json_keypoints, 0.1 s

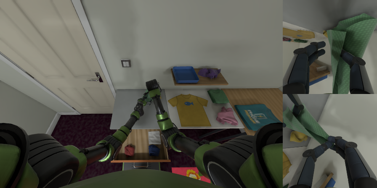R 661 -73 1077, 77 18 -62, 44 55 71, 0, tips 0 -1 143, 12 3 146, -12 4 146. L 626 -83 908, 56 -66 -50, 76 65 0, 22, tips 0 20 146, 12 -19 146, -12 -19 146. Base. Head 0 55. Camera 106 0 1757, 57 0 -82, 0 -100 0
{"right": {"points": [569.2, -94.6, 1151.2, 656.9, -78.8, 1070.2, 665.7, -67.7, 1084.3], "thumb": [0.0, -0.7, 143.3], "index": [11.5, 3.3, 146.1], "middle": [-11.5, 4.1, 145.5]}, "left": {"points": [558.2, -3.8, 968.4, 641.8, -69.0, 908.4, 609.7, -96.5, 908.5], "thumb": [0.0, 20.1, 145.5], "index": [11.5, -19.3, 146.2], "middle": [-11.5, -19.3, 146.2]}, "base": [0.0, 0.0, 0.000], "head": [-0.001, 0.959]}

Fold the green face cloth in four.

{"right": {"points": [569.2, -94.3, 1151.0, 657.0, -78.5, 1070.1, 665.8, -67.5, 1084.3], "thumb": [0.0, 25.0, 125.3], "index": [11.5, -19.3, 132.8], "middle": [-11.5, -18.0, 132.7]}, "left": {"points": [557.7, -3.0, 951.5, 641.3, -68.1, 891.4, 609.2, -95.7, 891.5], "thumb": [0.0, 20.2, 145.5], "index": [11.5, -19.4, 146.2], "middle": [-11.5, -19.4, 146.1]}, "base": [0.1, 0.0, 0.000]}
